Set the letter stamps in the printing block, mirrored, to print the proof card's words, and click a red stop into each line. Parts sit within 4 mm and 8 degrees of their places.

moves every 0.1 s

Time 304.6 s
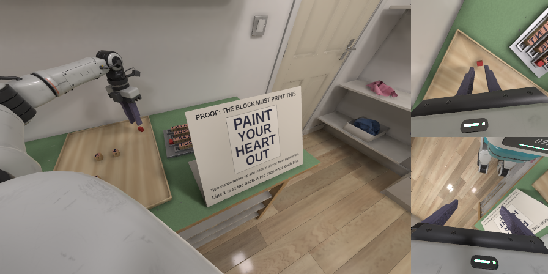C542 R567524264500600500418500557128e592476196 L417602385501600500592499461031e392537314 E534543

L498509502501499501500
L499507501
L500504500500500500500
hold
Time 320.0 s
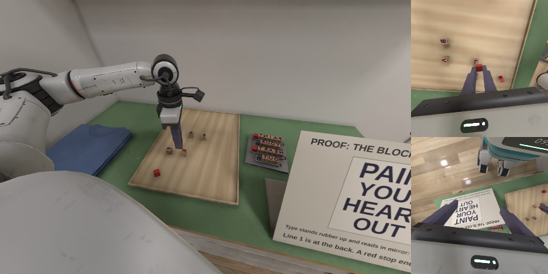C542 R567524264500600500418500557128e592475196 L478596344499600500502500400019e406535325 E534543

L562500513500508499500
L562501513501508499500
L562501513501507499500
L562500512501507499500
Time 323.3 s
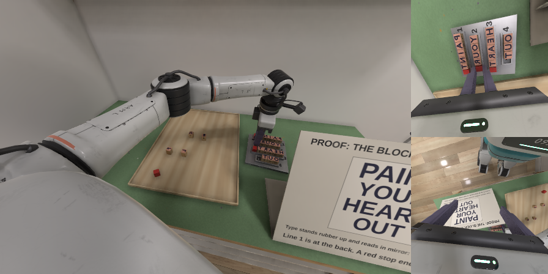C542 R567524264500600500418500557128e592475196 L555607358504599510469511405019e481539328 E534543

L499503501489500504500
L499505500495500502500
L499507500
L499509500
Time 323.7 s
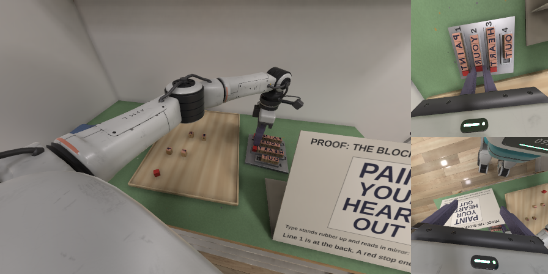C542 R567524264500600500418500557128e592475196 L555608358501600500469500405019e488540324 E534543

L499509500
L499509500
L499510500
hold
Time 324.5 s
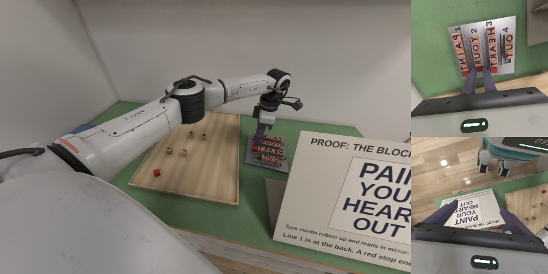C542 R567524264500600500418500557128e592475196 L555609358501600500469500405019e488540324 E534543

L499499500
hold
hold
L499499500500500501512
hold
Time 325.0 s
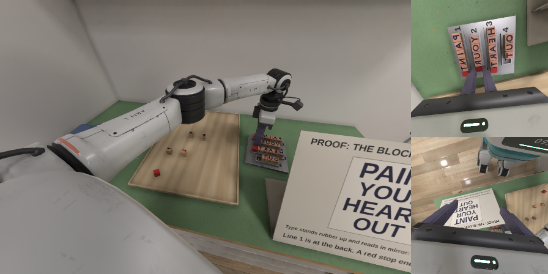C542 R567524264500600500418500557128e592475196 L555609358500600500469500405019e488540324 E534543

hold
hold
L500499500500500500500
hold
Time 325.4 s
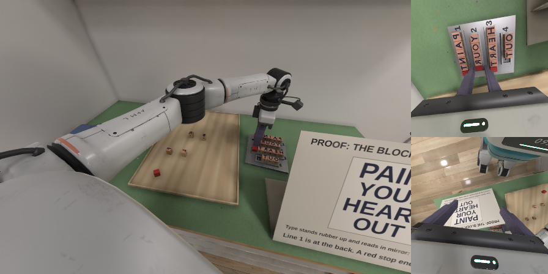C542 R567524264500600500418500557128e592475196 L555609358500600500469500405031e489540324 E534543

L500497500
L500488499
L498480499
L490481496500503500500
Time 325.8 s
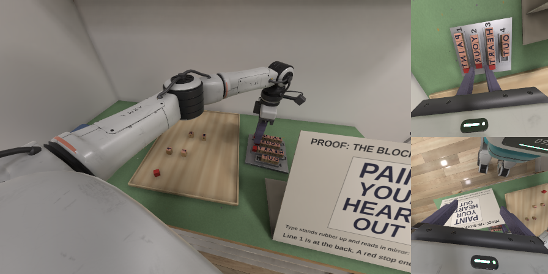C542 R567524264500600500418500557128e592475196 L554603358500600500469500405031e488537324 E534543

L480487492500506500500
L466492488500508500500
L456495484499511500500
L449497482499513500500
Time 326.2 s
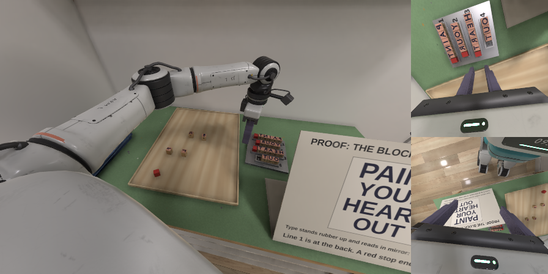C542 R567524264500600500418500557128e592475196 L539599353501600501456501410031e469536333 E534543

L443499479499515501500
L439501477499516501500
L437501477499516501500
L437501478499516501500
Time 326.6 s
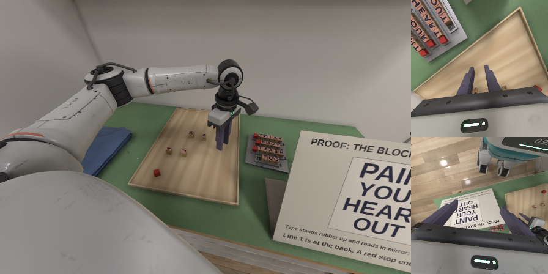C542 R567524264500600500418500557128e592475196 L516599345501600501438502421031e441537336 E534543

L438501477498516501500
L438501477498516501500e440498482
L437500478499516501500
L437500478499516501500
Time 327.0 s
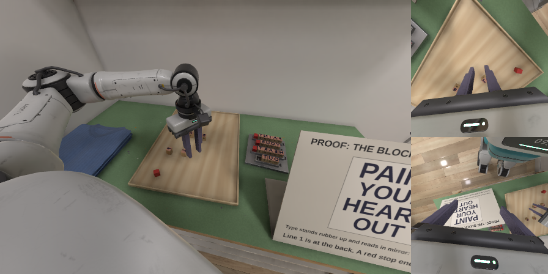C542 R567524264500600500418500557128e592475196 L485599334501600501420502441031e413536329 E534543

L438501477499516502500
L442501479499515502500
L449501481499514501500
L458502485499511501500
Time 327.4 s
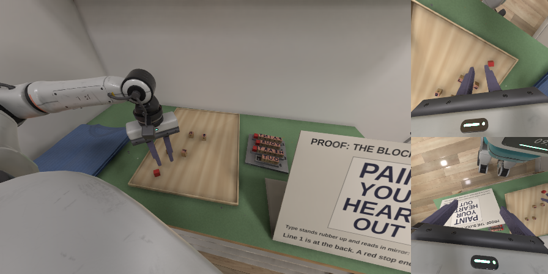C542 R567524264500600500418500557128e592475196 L462599326501600501409501459031e390537312 E534543

L469504490499508501500
L481507494499505501500
L491510497
L496510499500501501500
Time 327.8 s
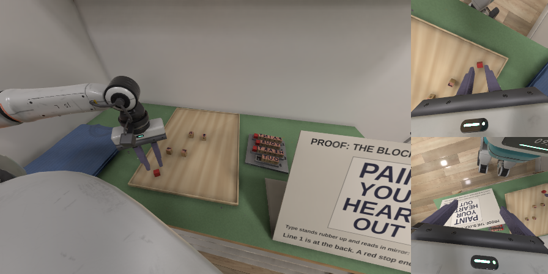C542 R567524264500600500418500557128e592475196 L454603323500600500406500465031e382537303 E534543

L499507500
L500504500
hold
hold
hold
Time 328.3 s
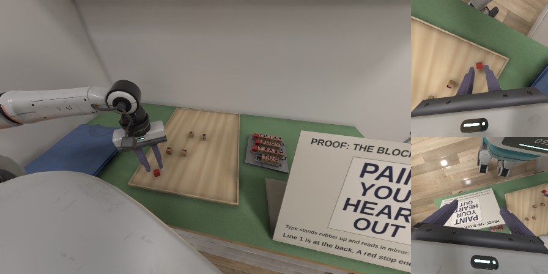C542 R567524264500600500418500557128e592475196 L454604323500600500406500465031e382537303 E534543

L500505500500499500500
L499510501
L499513501
L500514500
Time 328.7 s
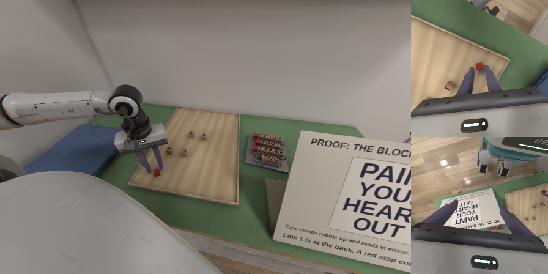C542 R567524264500600500418500557128e592475196 L454608324500600500406500465031e382537303 E534543

L501510500
L500506500500500500469
hold
hold
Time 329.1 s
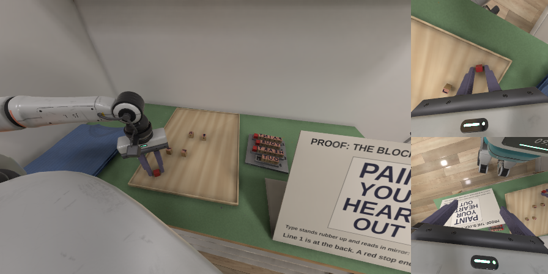C542 R567524264500600500418500557128e592475196 L454611323500600500406499465031e382537303 E534543

hold
hold
hold
L500499500
L500492500
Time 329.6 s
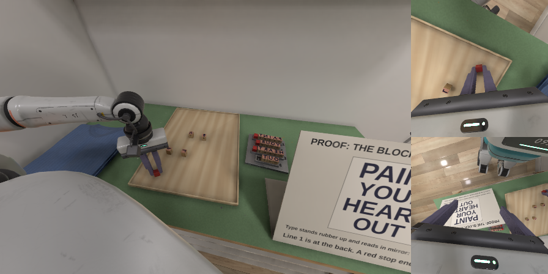C542 R567524264500600500418500557128e592475196 L454611324500600500406500465019e382537303 E534543

L500483500
L500476500
L501474500500499500500
L509478501500497500500
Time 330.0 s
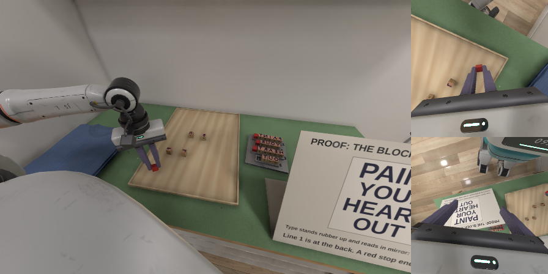C542 R567524264500600500418500557128e592475196 L454601324500600500407500464019e382537303 E534543

L520484504500495500500
L537490510499490500500
Re500500499 L552493514499486500500e546497548
L559497517500485500500
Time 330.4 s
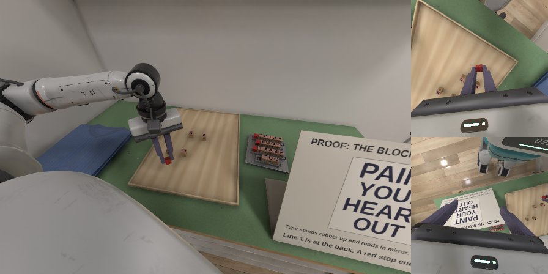C542 R567524264500600500418500557128e592475196 L469596327499600499413499451019e396536318 E534543

L559499519501485499500
L558500519501484499500
L558500519501484499500
L559501518501484499500
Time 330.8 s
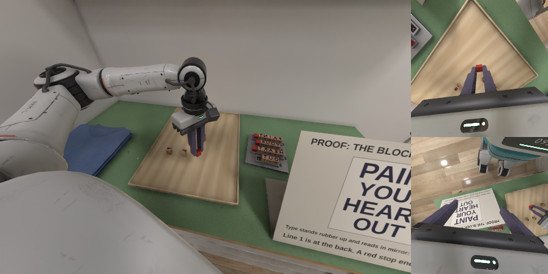C542 R567524264500600500418500557128e592475196 L495596335499600499427499432019e421536332 E534543

L559501517501484498500e556498514
L560500515501484498500e557496509
L560500512501484499500e557495504
L560501507501485499500
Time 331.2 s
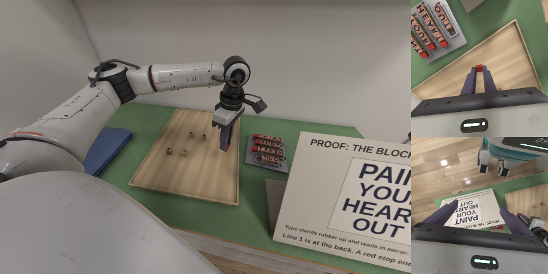C542 R567524264500600500418500557128e592475196 L521596341499600499445499416019e447534336 E534543

L560500502501485499500
L554500498501486499500
L546501494501488498500
L534503494501491498500
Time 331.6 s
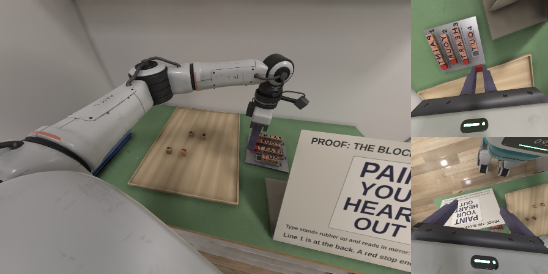C542 R567523264500600500418500557128e592475196 L544595339499600500464499407019e470533332 E534543

L523505495500494499500
L513508497500497499500
L506510499
L501509500
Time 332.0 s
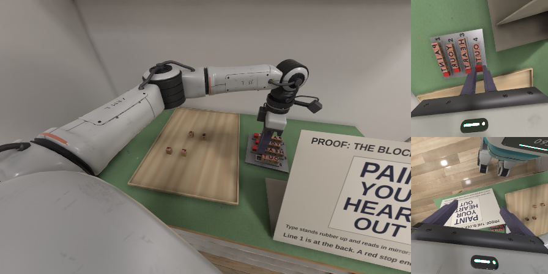C542 R567523264500600500418500557128e592475196 L551598338500600500469500405019e476534330 E534543

L500506500500499500500
hold
L500501500
hold
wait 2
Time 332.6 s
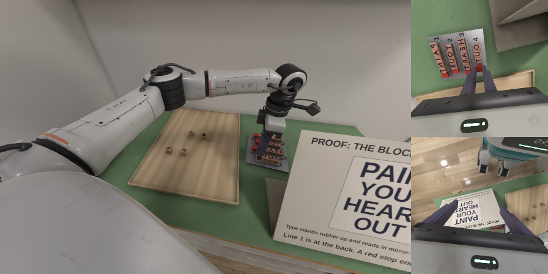C542 R567523264500600500418500557128e592475196 L551600338500600500470500405019e476535330 E534543

L500504501504501499500
L500508501508501497500
L500510500510500497500
L501510499509500497500
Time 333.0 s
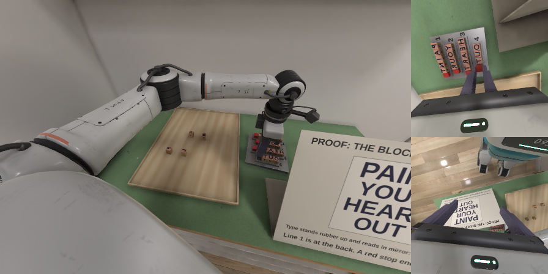C542 R567523264500600500418500557128e592475196 L551603338503599510469510405019e474536331 E534543

L501508499505500498500
L501506500
L500505500500500500500
hold
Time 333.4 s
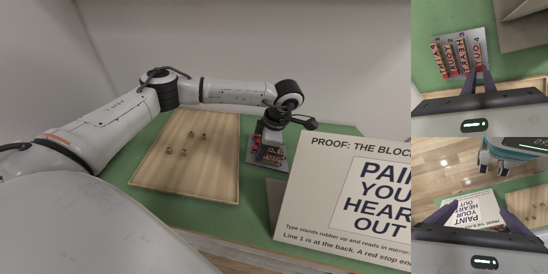C542 R567523264500600500418500557128e592475196 L552606338505599514470515406019e473537331 E534543

L498501498
L498501498499500501500
L499502500492500503500
L500503502486500505500
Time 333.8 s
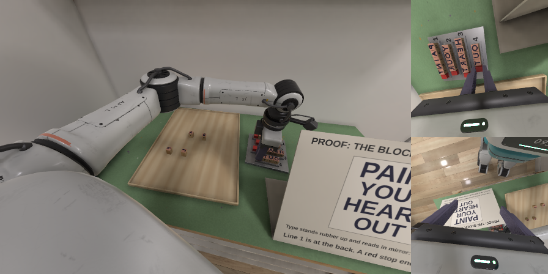C542 R567523264500600500418500557128e592475196 L551606337504599513469513406019e474537331 E534543

L500504501489500503500
L500505501
L500506501500500500500
L500508500
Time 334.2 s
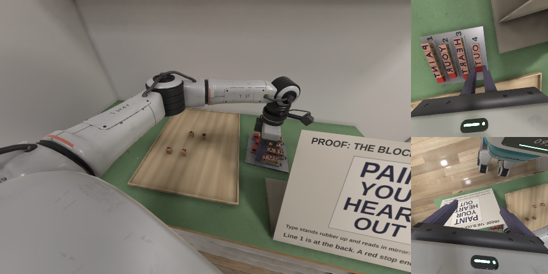C542 R567523264500600500418500557128e592475196 L551608338500600500469500405019e476539330 E534543

L500508500
L500509500
hold
hold
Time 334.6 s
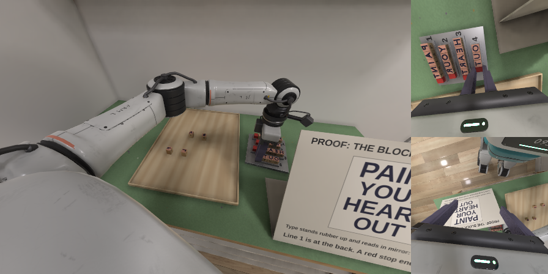C542 R567523264500600500418500557128e592475196 L552609338500600500469500405019e477540330 E534543

L500506500
L500503500
L500500500
L500498500
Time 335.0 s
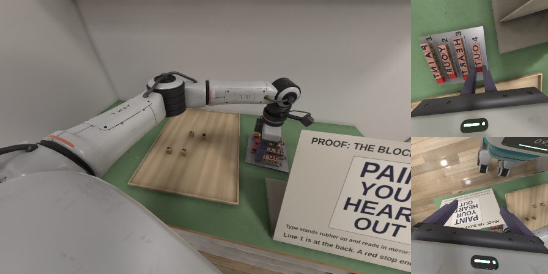C542 R567523264500600500418500557128e592475196 L551609338500600500469500405019e477539330 E534543

hold
hold
L500498500500500500512
hold
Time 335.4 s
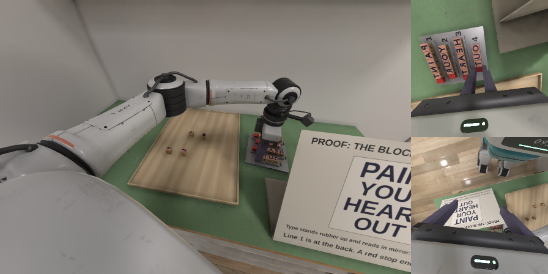C542 R567523264500600500418500557128e592475196 L551609338499600500469500405019e477539330 E534543

hold
hold
hold
L500500500
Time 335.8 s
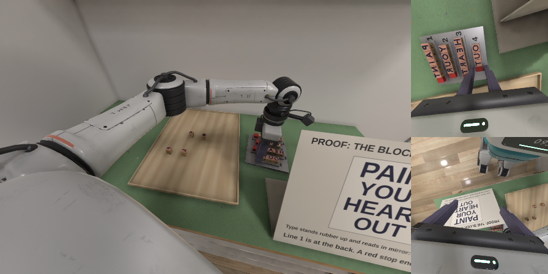C542 R567523264500600500418500557128e592475196 L551608338500600500469500405031e477539330 E534543

L500496500
L500488500
L499477501
L498466503
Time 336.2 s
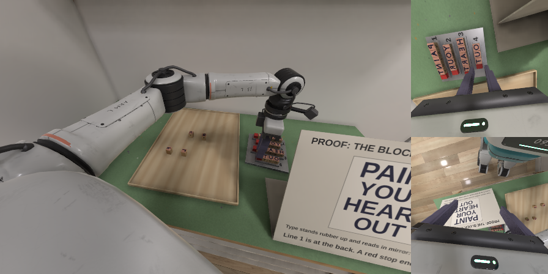C542 R567523264500600500418500557128e592475196 L551601338500600500469500405031e477536330 E534543

L492458511500500500529
L483454522
L476457531
L472465536
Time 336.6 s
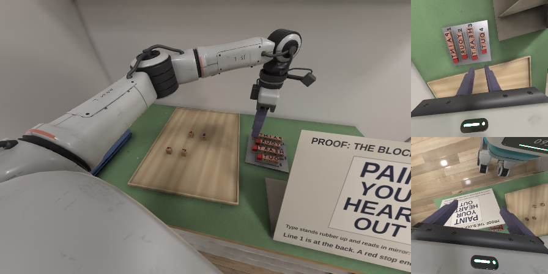C542 R567523264500600500418500557128e592475196 L543582349500600500469500405031e472527331 E534543

L475475533
L482484523
L490492513
L495497506
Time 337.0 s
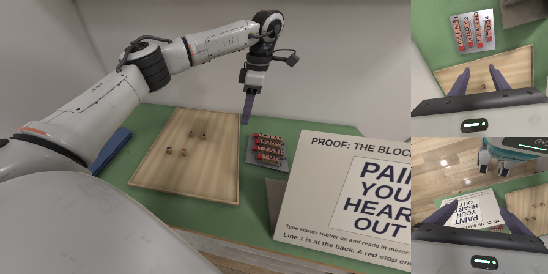C542 R567523264500600500418500557128e592475196 L537576357500600499469500405060e468524332 E534543

L498499502
L500499501
hold
hold
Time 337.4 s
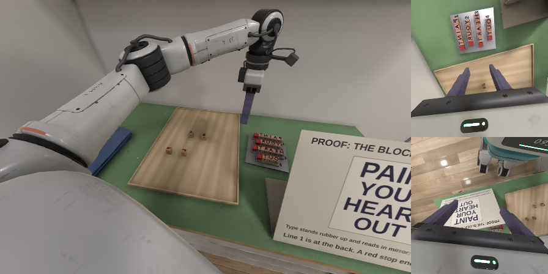C542 R567523264500600500418500557128e592475196 L536575358500600500469500405060e468524332 E534543

hold
hold
hold
hold
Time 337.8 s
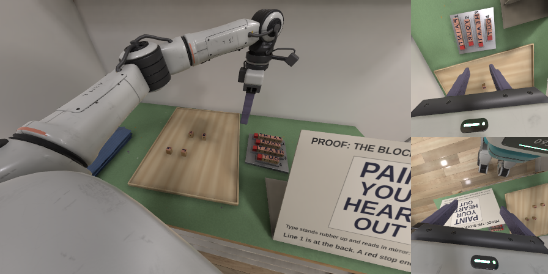C542 R567523264500600500418500557128e592475196 L536575358500600500469500405060e468524332 E534543

hold
hold
hold
hold
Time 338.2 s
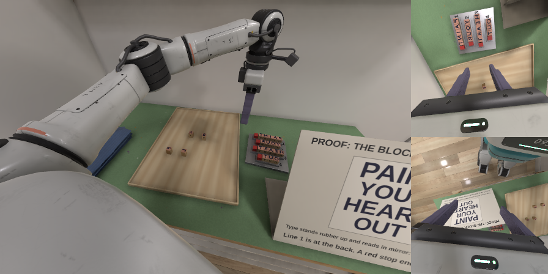C542 R567523264500600500418500557128e592475196 L536575358500600500469500405060e468524332 E534543

done
